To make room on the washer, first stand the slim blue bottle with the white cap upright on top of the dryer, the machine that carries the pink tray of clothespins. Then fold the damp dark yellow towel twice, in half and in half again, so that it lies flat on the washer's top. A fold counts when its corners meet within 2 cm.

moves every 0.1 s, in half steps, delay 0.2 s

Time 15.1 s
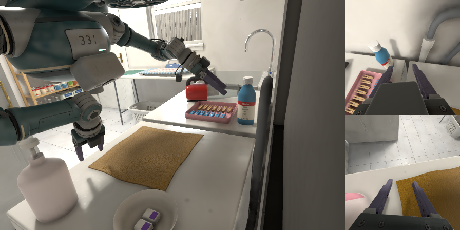C523 R424584384465583543572495569056e413522314 L542554417568572487474507404056e487518477

L428540422510520517500e511528432
L427540423510520517500e505528428
L425540419511520519500e501528423
L426538421511518519500e496524421
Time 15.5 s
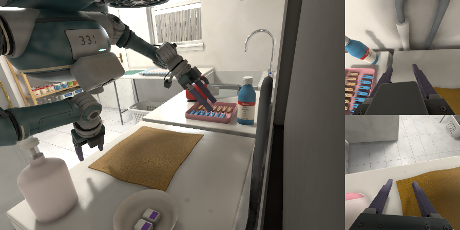C523 R424584384465583543572495569056e413522314 L528562401557581484459510409056e489524463

L427538423510518517500e491520421
L427538423510520517500
R500500500 L426538421510520517500
L426536421510520517500
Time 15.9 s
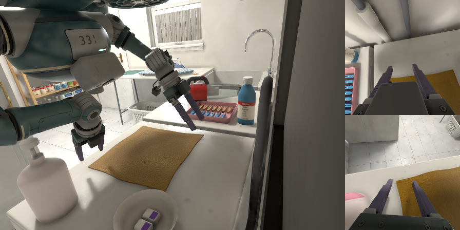C523 R424584384465583543572495569056e413522314 L512569385544588484446511416056e488529447

L427536423510520517500
L427538425511520519500
L427538423509520520500
L432534430508518518500
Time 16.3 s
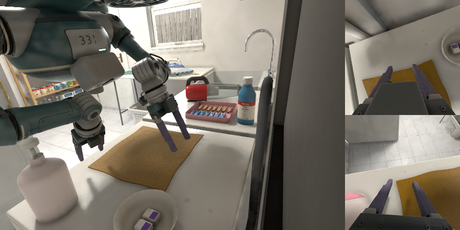C523 R424584384465583543572495569056e413522314 L497577369530594486434510426056e482530430

L441528441506516515500
L460518459504510509500
L480508480
hold
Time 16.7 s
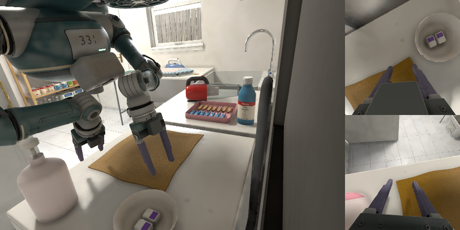C523 R424584384465583543572495569056e413522314 L484584355517598489424506435056e475528416

L501500502500500500500
hold
hold
R499516498 L503518501500494500500
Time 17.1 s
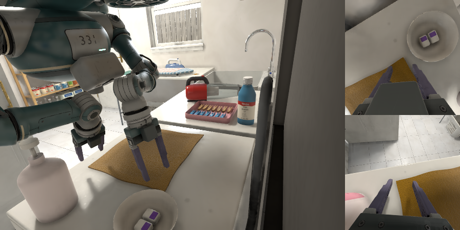C523 R424584384465583543572495569056e413522314 L483584354517598489424506435056e475528416

R497534499 L503536503500490500500
R497546499500498500500 L502546504500488500500
R497546499 L501544502500488500500
R499540498 L501538502
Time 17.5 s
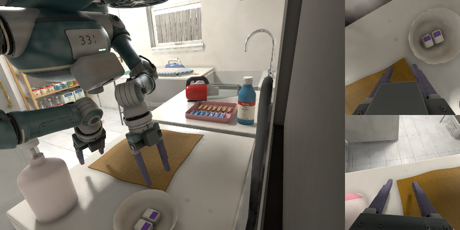C523 R424589384465583543572495569056e413524316 L483590354517598490428506431056e473529415

R499530498 L500530500
R502516499 L500518500
R500508500499500498500
hold
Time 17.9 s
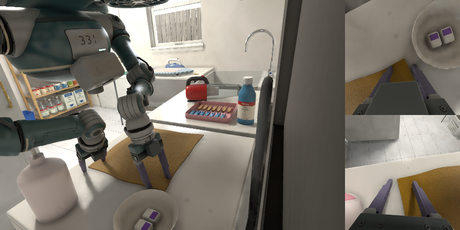C523 R424595383464583543571495570056e412526317 L483596354517598491430506429056e471530415

hold
R503506501499500498485 L501506502500500500485
R503504503499500498471 L503504503500500500471
R507504506 L507502506
R511504510501500497460 L510502509501500497460
R510504509499500498468 L509502511500500500465
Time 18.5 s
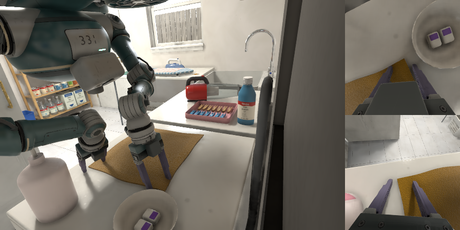C523 R424595384464583543571495570050e413526318 L484596354517598491430505429054e472530415

R508502508498500501490 L509502509500500500490
R508502508498500501490 L509502511500500500490
R508504508498500501491 L507502510500500500490
R508504508498502501493 L507502510498500501493
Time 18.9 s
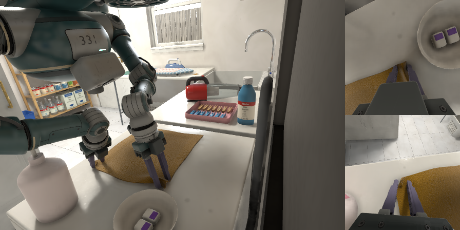C523 R427595386465583543571494570015e415527319 L486596357518598491430506429018e473530417

R509502509498502501490 L509502511500500500493
R508502508499500498490 L507502510500500500493
R503504503499500498492 L504502505
R501504502500500500492
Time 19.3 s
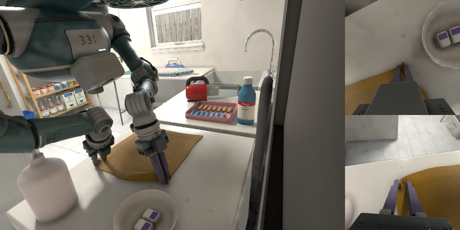C523 R428595388465583543571494570013e417528320 L488595358518598491430506429005e474531419

R501502502498500501492
R501502502498500501492 L502502504500500500490
R500504500498500501494 L502502504
R497504499
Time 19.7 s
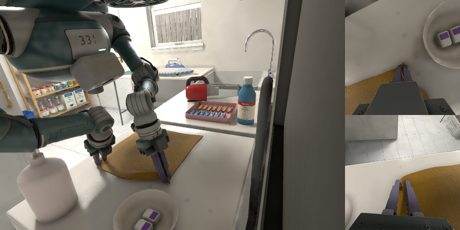C523 R429595388465583543571494570008e417528321 L488595358518598491430506429004e474531419

hold
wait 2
R497500499500500500513
R495496498500500500531
R491494495
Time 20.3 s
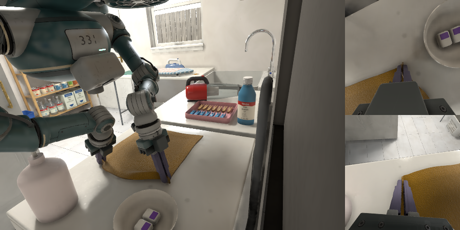C523 R429595388465583543571494570005e417528321 L488595359518598490430506429004e474531420

R488492492498500501540
R485488487498500501540
R485484485500500500539
R484480483
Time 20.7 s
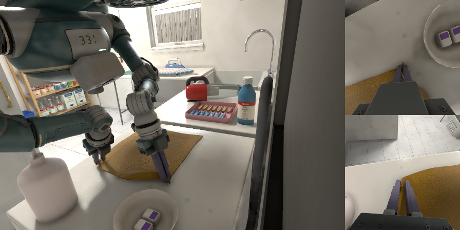C523 R427593387465583543571494570022e415526319 L488595359518598490430506429004e474531420

R485478487
R490478491
R497480497
hold
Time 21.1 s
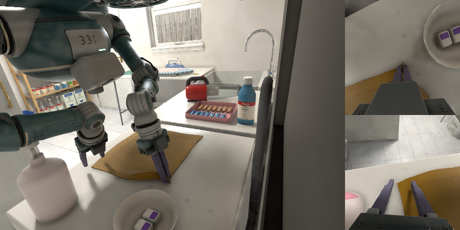C523 R424589383465583543571494570056e412524315 L488595359518598490430506429004e474531420

hold
R498500501
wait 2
R504506500498492496500
R508512499496484495500
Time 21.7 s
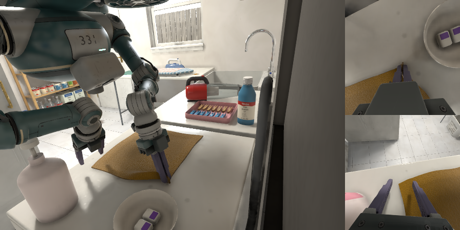C523 R424587383465583543571494570056e412523315 L488595359518598490430506429004e474531420

R512518497494478492500
R513522494491474491500
R511522495491474491500
R511520495494480492500
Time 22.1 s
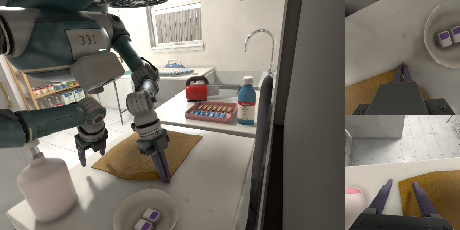C523 R426590383464586536562494578056e417524318 L488595359518598490430506429004e474531420

R505522498498488495500
R504526498499496498485
R502518504
R502506504500500500471
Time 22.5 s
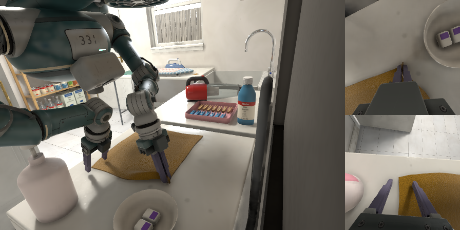C523 R428594382464589528552494585056e420526320 L488595359518598490430506429004e474531420

R505504511
R505504511500500500471
R504504509
R504504509498500501490
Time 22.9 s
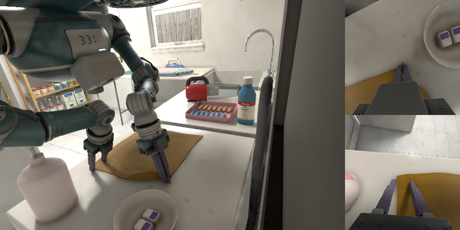C523 R429595383464589529552493585030e421526322 L488595359518598490430506429004e474531420

R504504509498500501492
R505504511498502501493
R506504513498502501493
R506504513499500498493
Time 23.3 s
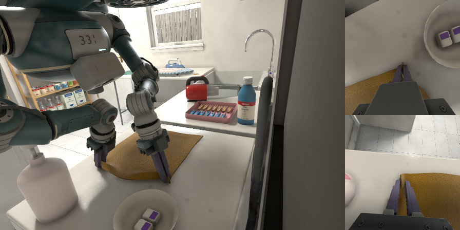C523 R430595385464589529551493585015e422527323 L488595359518598490430506429004e474531420

R505504511
R502504505
R502504504500502500495
hold
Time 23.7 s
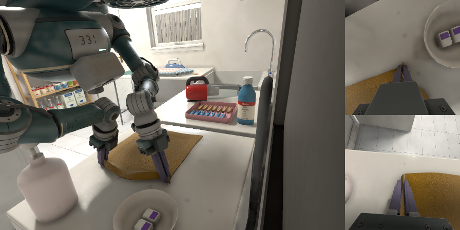C523 R431595387464589528551494586006e424527325 L488595359518598490430506429004e474531420

hold
hold
hold
hold
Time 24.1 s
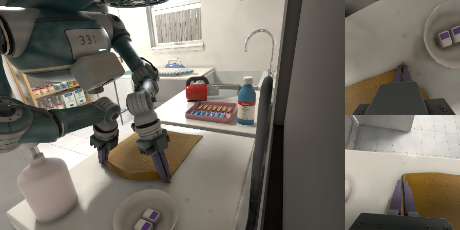C523 R431595387464589528552494585004e424527325 L488595359518598490430506429004e474531420

R493482490505500502500 L494482492499498503500e508490492
R488458477513500505500 L486460478496496506500
R480432461522498506500 L478434460493496510500
R474418452526498508500 L474420452491494510500
R473414449528498509500 L472414447491494510500
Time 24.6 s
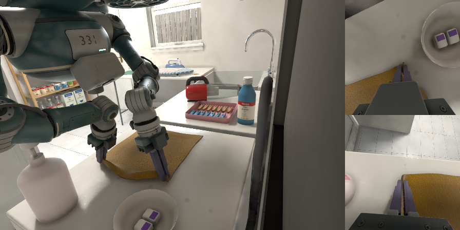C523 R429589384463586534552490585004e419523318 L486590356515598489431503428004e475529417

R472412447531496510500 L469416446491494510500
R469416446531496510500 L469420444490494513500e504452459
R468422448531494510500 L470426448490494513500e504452463
R478442470526496508500 L480444465490492511500e504470479
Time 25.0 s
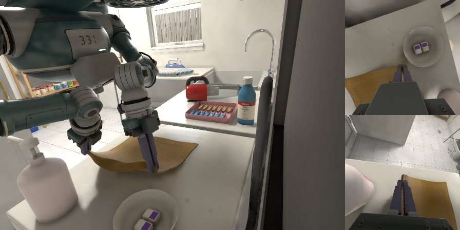C523 R424572374457576549551476582004e407513307 L480573345508598484434493425004e475521409

R488466497518496505500 L490468487491492510500
R499502533506498504500 L508500523492492508500
R511530561496500502500 L521530552495492504500
R517544573493500499500 L529548566497492503500
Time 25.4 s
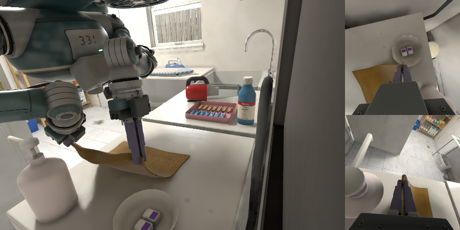C523 R420562369453566558551467580004e404511306 L477563339502598478438484423004e477518408

R516548572492500497500 L528550564499492503500
R516548565490502498500 L528548558498490501500
R515548563490502498500 L526548554498490501500
R513548560490502498500 L527548551498490501500
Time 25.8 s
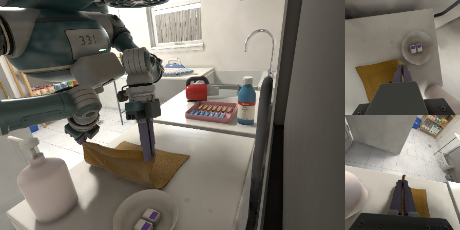C523 R424571383453570554550471581004e415519313 L482572352501597476443481420004e480528422

R510548557490500498500 L528546549498492501500
R508546553491500500500 L527544545498492501500
R506540548492500501500 L523538538496492500500
R500524530 L516522521
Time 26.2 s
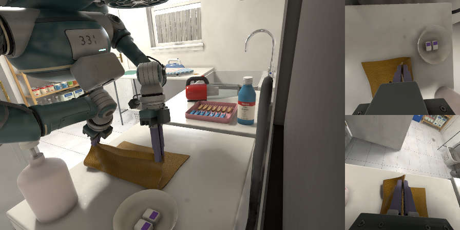C523 R427580395455574549550476583004e423526323 L486582363500597476448479417004e481533433

hold
R492502501501500502500
hold
hold
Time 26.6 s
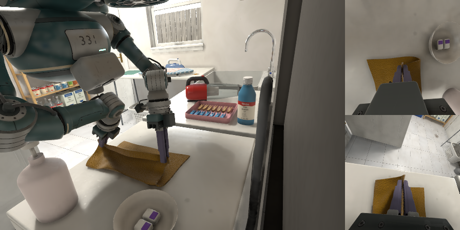C523 R429584399455576547550478584004e425528326 L487586367500597475450478416004e480534437

R505506515504500500500 L519504509502496495500
R520512530508502499500 L530510524504494494500
R529516542512504497500 L539514538506492493500
R534518546513506494500 L541516543507492490500
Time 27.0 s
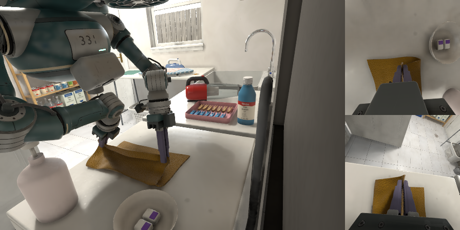C523 R430585401456576548551476583004e426529328 L489586369501597476451480415004e481534439

R533520545513506494500 L540518541507492490500
R529520542513506494500 L535518539507492490500
R524520535513506494500 L528520534508492492500
R515520528511506495511 L522520525506494493511
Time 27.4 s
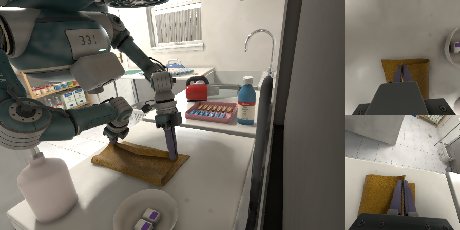C523 R437589409461573556552468579004e428532334 L496590378506598481454486412004e482535444

R507514516 L515514513
L509506505501498497500
hold
hold
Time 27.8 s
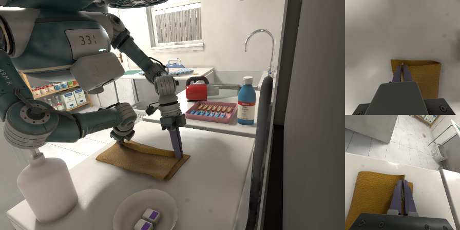C523 R440592414464571561554463576004e427533337 L499593382510598484457490410014e482535446

R500502500
R501500502500500500515 L501500502500500500515
R505496511 L506498513
R511490519500500500516 L512496523500500500516
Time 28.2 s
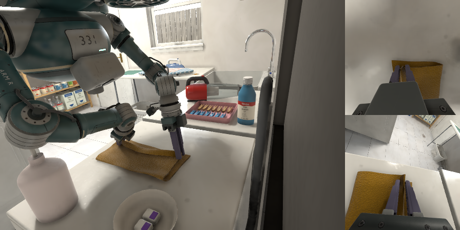C523 R440592414465571561554462575019e427534337 L499593382511598484457490410019e482535446

R514488527 L515494528
R516484532500500500507 L516490530500500500507e512490527
R515474528 L514478527e514486527
R512466521 L512468521
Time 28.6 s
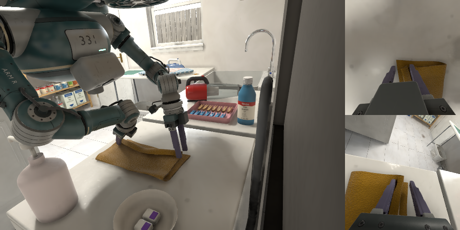C523 R442590419464571561554462575044e431533341 L501592387510598484457490410044e483534451

R507474510 L505476511
hold
L500500500
hold
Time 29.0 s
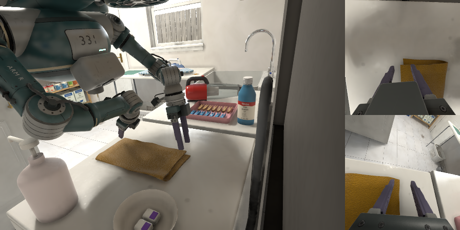C523 R445585422464571561554462575046e433532342 L503587390511598484457490410046e485532454

hold
R504480494500502500510 L496480502502502499510
R510464487498504501500 L495462502502506499500
R536468478493516503500 L496466500500518500500
R561486471491528509500 L497484497500530500500
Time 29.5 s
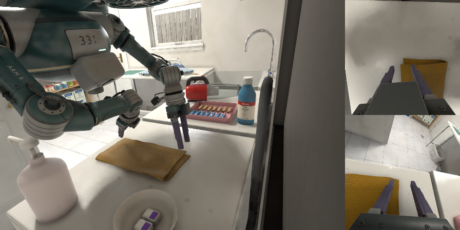C523 R445582422465571561555462575046e433530340 L503585390511598485456491411047e486531454

R579494467489534509500 L498494496500536500500
R585498465487534510500 L499494494500538500500
R588498466487534510500 L499496494500538500500
R588498466487536510500 L499496494502538499500
